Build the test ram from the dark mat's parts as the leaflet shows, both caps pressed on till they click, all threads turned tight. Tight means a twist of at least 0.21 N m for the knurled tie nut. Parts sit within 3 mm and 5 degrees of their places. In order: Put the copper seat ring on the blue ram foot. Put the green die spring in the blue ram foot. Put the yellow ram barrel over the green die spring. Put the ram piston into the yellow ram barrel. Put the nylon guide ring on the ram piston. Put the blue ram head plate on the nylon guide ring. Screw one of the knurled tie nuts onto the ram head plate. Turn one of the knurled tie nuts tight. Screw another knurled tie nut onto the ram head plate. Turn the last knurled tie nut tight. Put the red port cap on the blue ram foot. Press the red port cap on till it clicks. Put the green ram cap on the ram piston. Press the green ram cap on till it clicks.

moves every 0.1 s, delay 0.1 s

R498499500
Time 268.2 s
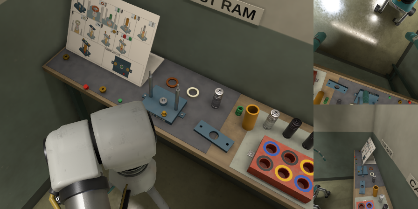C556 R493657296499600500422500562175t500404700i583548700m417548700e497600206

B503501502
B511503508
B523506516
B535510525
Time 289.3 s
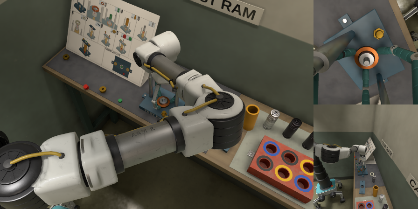C556 R509727410500600500400500506050t500470699i529516699m473516699e533624327

R498453500t500493500i505503500m495503500
R498439499i504502500m495503500
R498431499500499500500t500495500
R501428499e501475493
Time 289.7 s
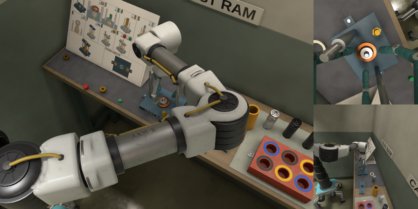C556 R509715410500600500400500504061t500464699i533519699m469518699e534621324

R509430498e501474491
R520435497
R536450494
R551467492t500502501i498499501m502499501
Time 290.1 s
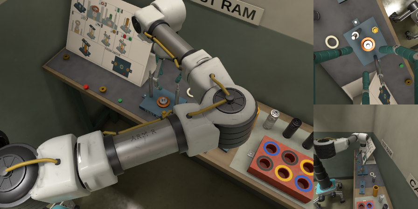C556 R511692410500600501400500504063t500462699i533519699m467519699e535612321

R562489490t500508501i493497501m507496501
R567503490t500511500i490495500m510494500
R567513489t500503499i496498499m504498499e503506489
R567516489t500508498i490494498m510494498
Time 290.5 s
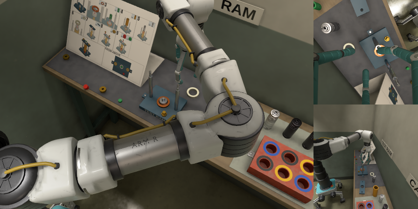C556 R530685408499600500400499503049t500470700i527516700m473515700e536612315

R566517490t500502500i497498500m502499500
R567518490t500504499i496497499m505497499
R566520490t500499501i502501501m498501501
R565523490500500498500e498508513
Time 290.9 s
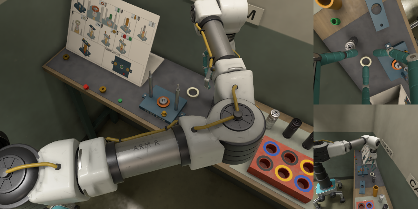C556 R553691405499600500400499503037t500474699i521512699m479512699e537614314

R560530491
R554537492
R541545493
R528547494
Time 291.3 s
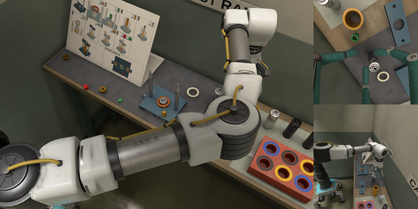C556 R574701402499600500400499503039t500474699i523513699m478513699e536617318

R514541496
R505531498
R500518499
hold
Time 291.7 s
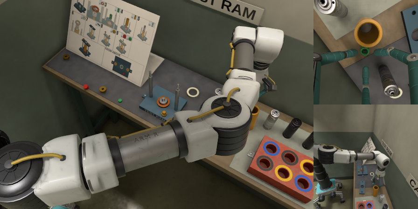C556 R582716401500600500400500503039t500474699i523513699m478513699e534623323

hold
hold
R498498499
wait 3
R497498499
hold
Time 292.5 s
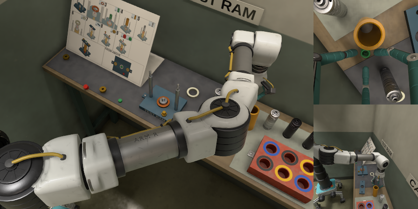C556 R582718401500600500400500503039t500474699i523513699m478513699e534625323

hold
hold
R499507498
R499515498t500503500i498499500m502499500
R499522498t500505500i493496500m504498500e496510512
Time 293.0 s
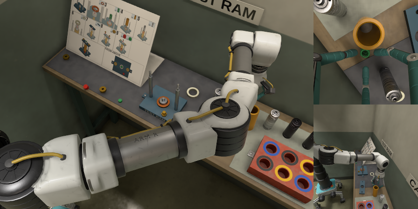C556 R582718401501600500400501503039t500474699i523513699m478513699e534625323

R499521499t500505500i496498500
R499514499t500505500i496498500m504498500
Rt500505500i497498500m504498500
Rt500501500i499500500m501499500
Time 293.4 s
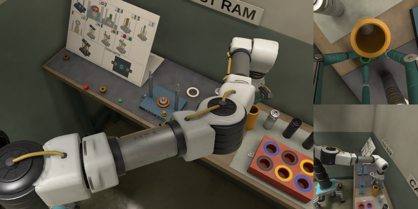C556 R582725401500600500400500503028t500480699i518510699m482511699e534627325

Rt500505498i494496498m506496498
Rt500509497i489493496m511493496
Rt500510497i488493496m512493496
R498491498
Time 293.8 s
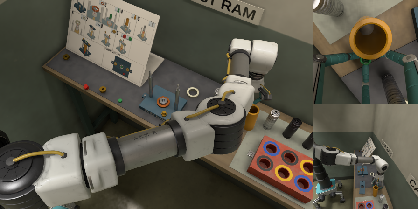C556 R582726401500600500400500503021t500483699i515508699m485509699e534627325

R498480498t500508498
R495464499
R489448500m512493496
R480439502
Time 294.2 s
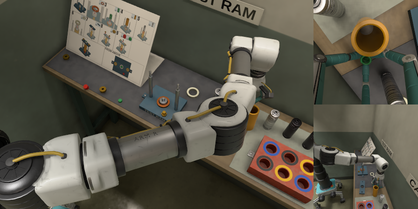C556 R582722401500600500400500504020t500484699i514508699m485509699e534626323

R470437503
R459443504
R450451505i488495496e502481488
R442459507e501482490
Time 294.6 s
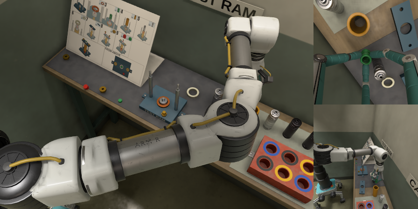C556 R574702402501600501400501503020t500484699i514508699m485509699e536619317

R437466507
R434471508
R433473507
R433474508
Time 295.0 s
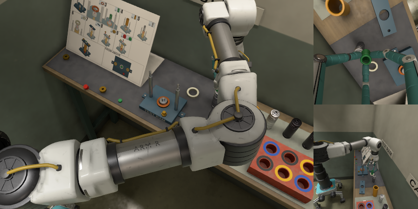C556 R555691405501600500400501504020t500484699i514508699m485509699e537614313

R433474508e498491507
R433476508e497490510
R432479508e496489513
R433492508e495493517
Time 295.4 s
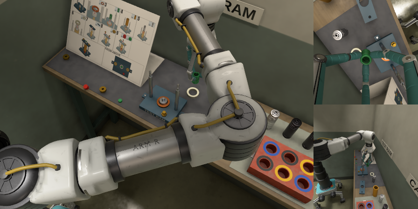C556 R533682407501600500400501504020t500484699i514508699m485509699e536611315

R438510507e495498518
R450532506
R467550503
R482560501
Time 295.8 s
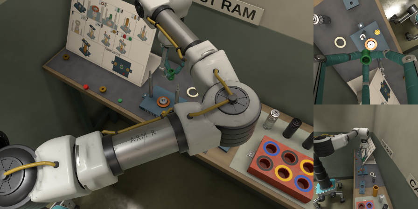C556 R512684410501600500400501504020t500484699i514508699m485509699e534609321

R492562499
R497554499
R499542499
R499527499e500508502
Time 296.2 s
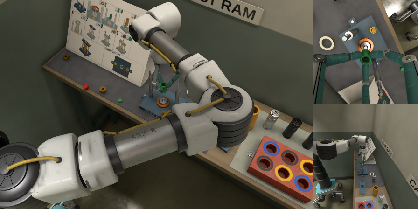C556 R508704410501600500400501504020t500484699i514508699m485509699e534617323

hold
hold
hold
hold
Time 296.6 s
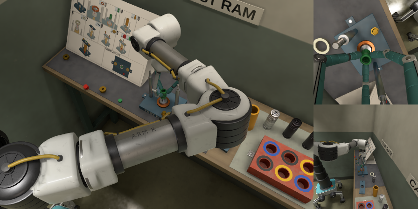C556 R508711410500600500400500504020t500484699i514508699m485509699e534618324

R499499499
R499501499
R499503499
R499504499t500507498m513494496
R499505499
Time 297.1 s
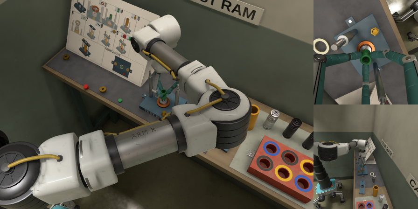C556 R508712410500600500400500504020t500484699i514508699m485509699e534619324

R499505499
R499506499
R499505500
R499505500
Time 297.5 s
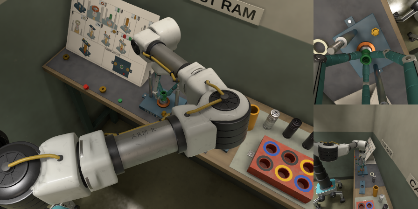C556 R508714410500600500400500503020t500484699i514508699m485509699e534619324

R499505500
R498505499
R498505499
R498505499
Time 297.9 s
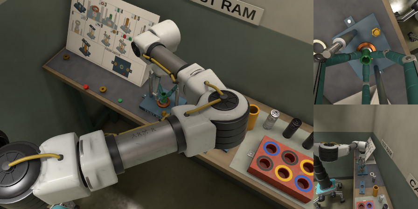C556 R509716410500600500400500503020t500484699i514508699m485509699e534620325

hold
R499503499
R499498499
hold
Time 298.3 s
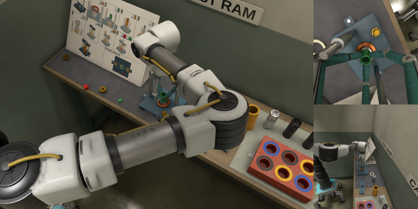C556 R508717410500600500400500503020t500484699i514508698m486509699e534621325

hold
Ri488496497m511493496
R499499499
hold
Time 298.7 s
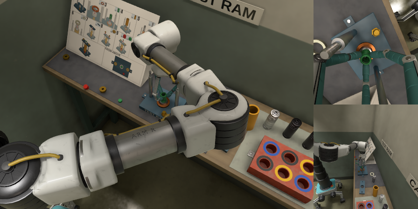C556 R508717410500600500400500503020t500484699i514509699m485509699e534621325

R499500499500501500500t500504499i493497498m507496498
R499500499500502500500t500501500i499499500m502500500
Rt500499500i501500500m500501500
R498499499500503500500t500498500i502500500m499501500
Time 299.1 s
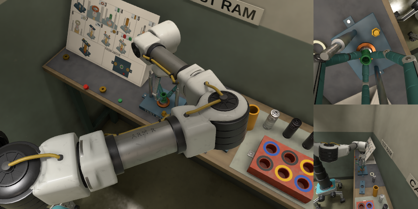C556 R509717410500600500400500505022t500483699i514509699m484509699e534621325

R498499500500503500500t500498500i502501500m499501500
R498499500500503500500t500497500i502501500m498501500
R499494500t500495500i505502500m496502500
R499482499500498500500t500495500i505502500m496502500
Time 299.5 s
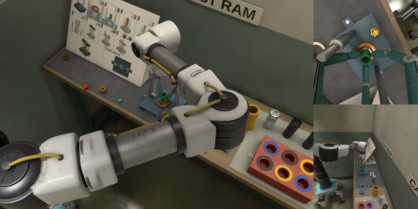C556 R508717410500600500400500508027t500480699i517510699m483510699e534621325

R499466499500496500500
R499449499500496500500t500498500m498501500
R501438499e501478493
R507432497
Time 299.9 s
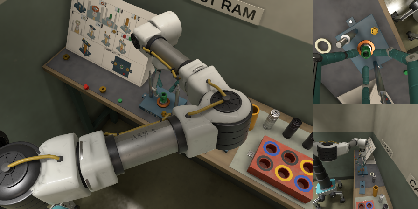C556 R509706410500600500400500505036t500476699i521512699m479512699e534618323

R518436494499500499500t500495500i504503500m496502500
R534448489t500489500i509505500m491505500
R548465485498500498500t500489500i510506500m491505500
R559484482
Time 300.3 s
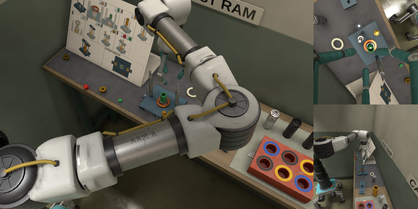C556 R516686408501600500400501504051t500467699i527516699m473516700e535611319

R563499480498500498500e505503478
R565509480
R565513480499500497500
R565514480499500497500
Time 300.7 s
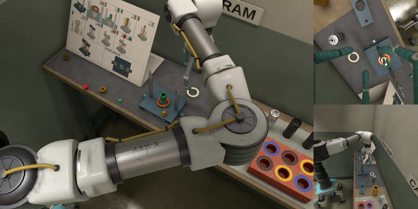C556 R537686402502600498400502504060t500463699i532518699m469518700e537612312

R564515480
R564515480499500497500e502507494
R564515480e501505498
R564515480499500497500e500503501
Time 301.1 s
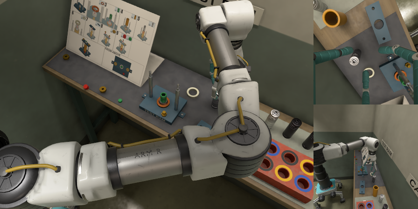C556 R559691396504600497400504504060t500463699i532518699m469518700e538615308

R563516480498500497500
R558515482
R548516485
R532516489
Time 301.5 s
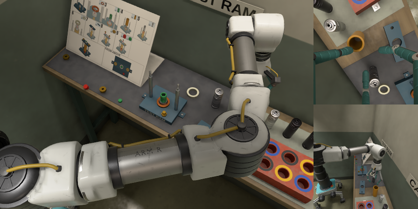C556 R580697390506600495400506504060t500463699i532518699m469518700e538616309

R517514494500500498500
hold
hold
hold
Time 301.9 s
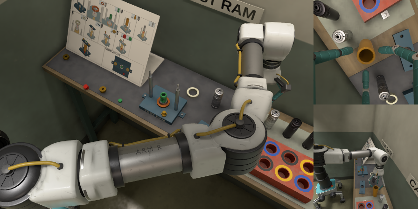C556 R587702388507600495400508504060t500463699i532518699m469518700e537618311

hold
R498508499
R498517500t500502500i498499500m502499500
R498524500t500507500i493496500m507496500
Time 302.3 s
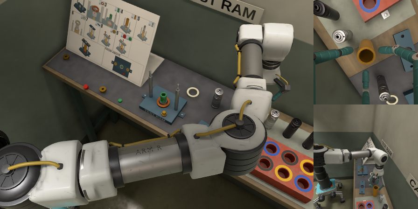C556 R587703388508600495400508504060t500463699i532518699m469518700e537618311

R498522500t500511500i490494500m510494500
R498515499t500511500i491494500m509495500
Rt500503500i495497499m506497499
Rt500507498i488493496m513492496
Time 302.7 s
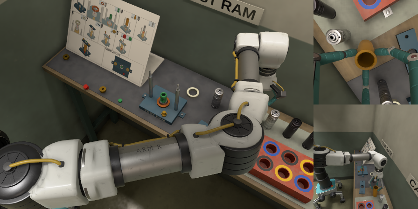C556 R587710389508600495400508504042t500473699i524513700m476514700e537621312

Rt500515495i479489492m522487492
Rt500516494i478489492m523487491
hold
R497493499t500515496
R494482500
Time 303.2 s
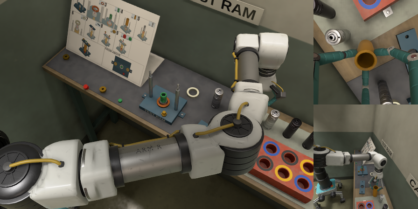C556 R587710389508600495400508504040t500474698i523512699m477513699e537621312

R485469503
R471456508501500500500
R456449511501500501500e500483493
R447450514
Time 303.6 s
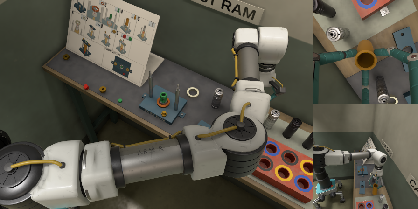C556 R584704389507600495400508504040t500474698i523513699m477513699e538619310

R442452515501500502500
R441456515501500502500
R441457516
R441457516501500502500
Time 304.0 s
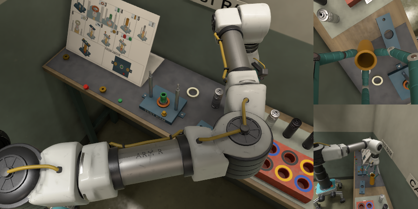C556 R566689394506600496400506504040t500474698i523513699m477513699e538614307

R441457516501500502500e497486510
R440458516501500502500e496484511
R441458515501500502500e495482514
R440458515501500502500m523489492
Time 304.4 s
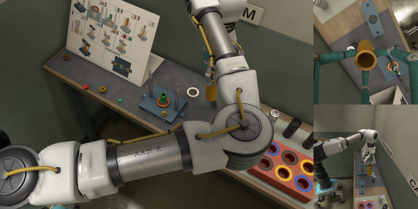C556 R547676400504600497400504504040t500474698i523513699m477513699e537610310

R440459515501500502500
R439460516501500502500
R439471516501500502500
R440489516501500502500e493491521
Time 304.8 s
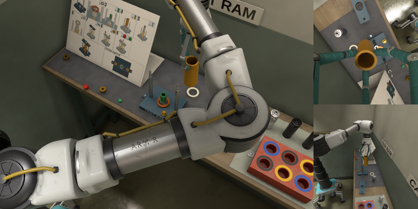C556 R527664405502600499400503504040t500474698i523513699m477513699e535604315

R449514513501500502500e496500516
R464539508e500512509
R480555503e503521503
R492561500e504524500
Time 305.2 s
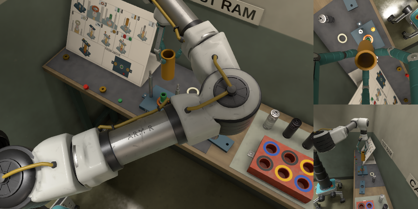C556 R510665410501600500400501504040t500474698i523513699m477513699e533603322

R497553499t500514496i477490492e504520497
R498541499e502515500
R498526499e502511498
Re501507499
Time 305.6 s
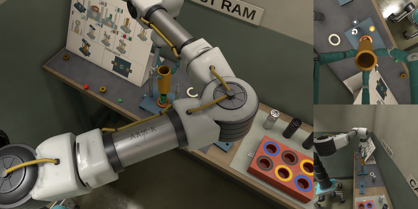C556 R508685410500600499400500504040t500474698i523513699m477513699e534610322

hold
hold
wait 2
R498502498
R497509498
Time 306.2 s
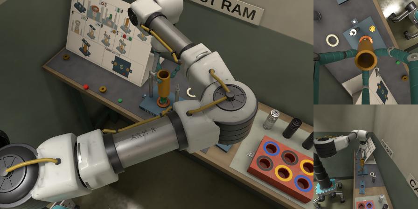C556 R508689410500600500400500504040t500474698i523513699m477513699e534611322

R497517497
R498521499
R498520499
R498518499
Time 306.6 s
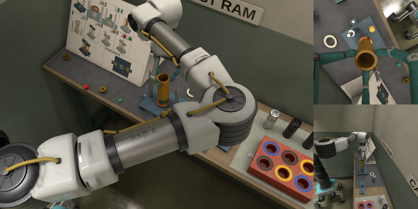C556 R508694410500600500400500504040t500474698i523513699m477513699e534613322

R498513499e500504501
R498509499e500501500
R499507499
R499505499
